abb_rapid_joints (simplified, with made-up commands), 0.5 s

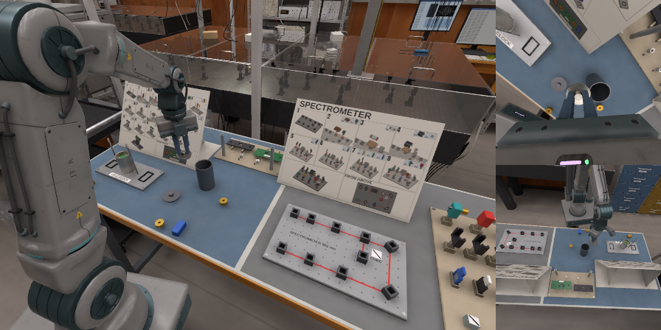R joints 8 13 9 108 -2 59 -35, 500 -1 157, 0 0 -100, 61 -80 0, 15. Torso joints 494. Base. Camera -78 -333 595, 77 16 -62, 19 -98 -1
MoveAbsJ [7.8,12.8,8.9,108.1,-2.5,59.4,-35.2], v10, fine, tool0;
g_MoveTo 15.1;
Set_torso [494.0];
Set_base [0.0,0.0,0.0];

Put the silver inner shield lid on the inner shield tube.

MoveAbsJ [-3.8,15.8,13.6,100.8,-4.0,63.9,-18.7], v300, fine, tool0;
g_MoveTo 10.0;
